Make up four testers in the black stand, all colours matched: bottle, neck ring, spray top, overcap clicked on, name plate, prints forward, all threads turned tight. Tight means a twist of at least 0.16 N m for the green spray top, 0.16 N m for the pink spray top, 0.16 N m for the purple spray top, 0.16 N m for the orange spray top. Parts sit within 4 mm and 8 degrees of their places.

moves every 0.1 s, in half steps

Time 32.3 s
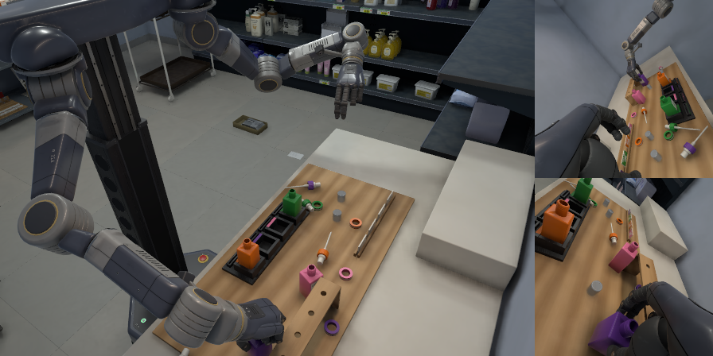C539 R488681351500600500580500560037t515518625i524571626m506571626r490540566l478539559e403617369 L546643502492594466521534592049t514486624i524421626m506421625r490460566l479461559e491634555

Rt501514497i499494498m500495498r500500497l501501498
R497496500t502519496i499492498m500493498l501501497
R499472501m500493498r500500497
R499444504500498500500t502518496i499490498m500491497r500500497l501500498
R498432518500488500500r500500497l500500498
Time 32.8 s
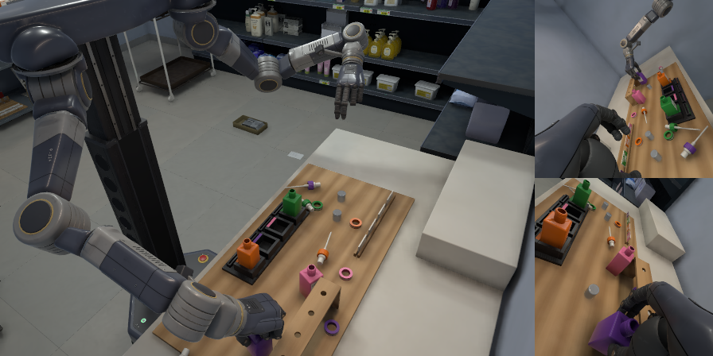C539 R488675351500600500579500561035t515521624i524570626m506571625r490540562l479540556e401615368 L546643502492594467521534592049t514486624i524421626m506421625r490460566l479461559e491634555

R498432538500476500500r500500497l500500498
R501436566500458500500e516470490
R504440589500442500500r500501497l500501498e528470495
R504444600500436500500e541476499
R504444603501434501500e548474503
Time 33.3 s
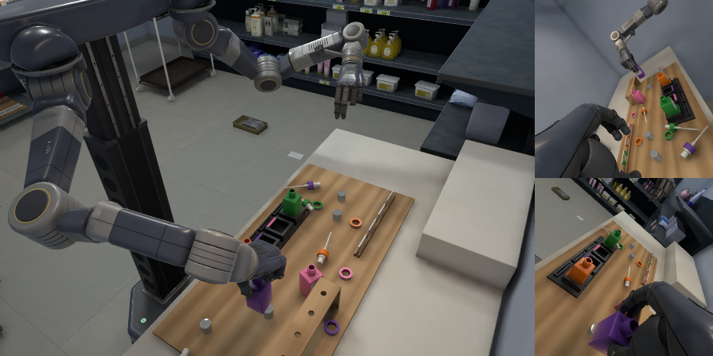C539 R488658370500600499547500588035t515520624i524570626m506571625r490541558l479540553e405608366 L546643502492594467521534592049t514486624i524421626m506421625r490460566l479461559e491634555

R502444605501432501500r499501498l500501498e557470506
R502446605500432500500e562474512
R502454605500430500500e569476519
R501468600501430501500r500501499e573478526
R502490591501432501500e575484533
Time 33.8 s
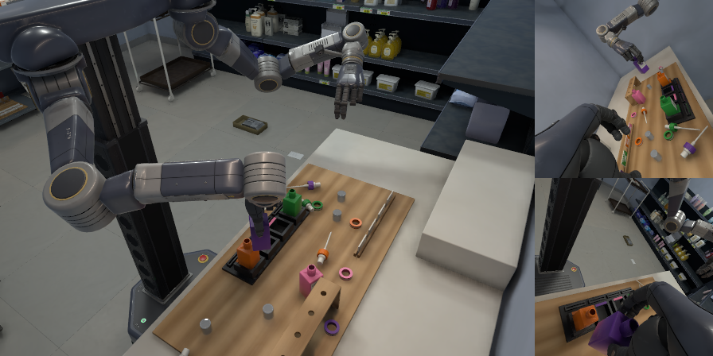C539 R488645399500600499483501598035t515520624i524570626m506571625r490542556l478542551e422601370 L546643502492594467521534592049t514486624i524421626m506421625r490460566l479461559e491634555

R502514579501434501500e570496540
R500540565500438500500e565508543
R498562555500440500500e556516546
R500578548501440501500e552522553
R500586542500444500500e552524556
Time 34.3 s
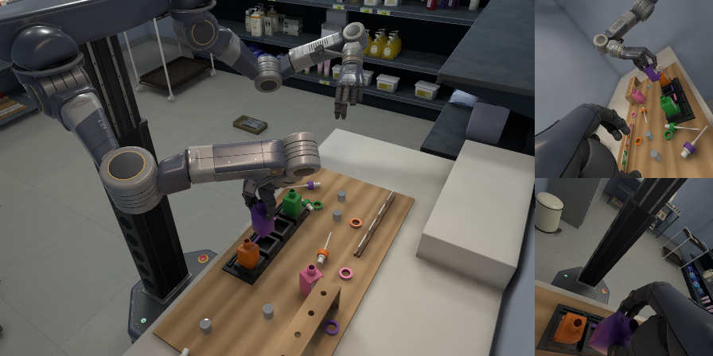C539 R489658417499600500429500571035t515520624i524570626m506571625r490542556l478542551e438604382 L546643502492594466521534592049t514486624i524421626m506421625r490460566l479461559e491634555

R497574531501458499500
R497550517501474499500
R496524507
R496506501
R497500500499500499500
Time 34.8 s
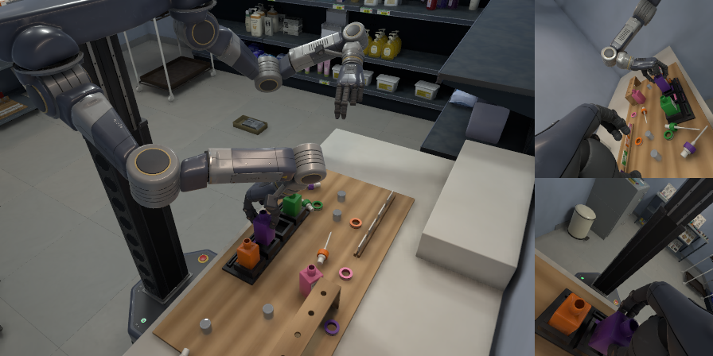C539 R489670421500600500416500554035t515520624i524570626m506571625r490542556l478542551e443608389 L546643502492594466521534592049t514486624i524421626m506421625r490460566l479461559e491634555

hold
R497500500
R496510499501502499500
R492520497500504497500
R493524496
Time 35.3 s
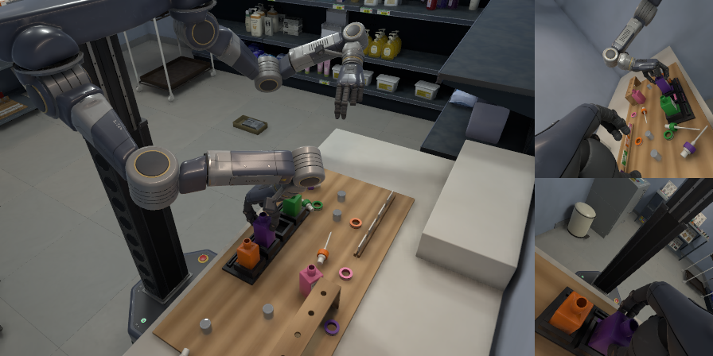C539 R489672421501600500416500554035t515520624i524570626m506571625r490542556l478542551e442609389 L546643502492594466521534592049t514486624i524421626m506421625r490460566l479461559e491634555

R496526499
R497526500
R497522500
R497512500
hold
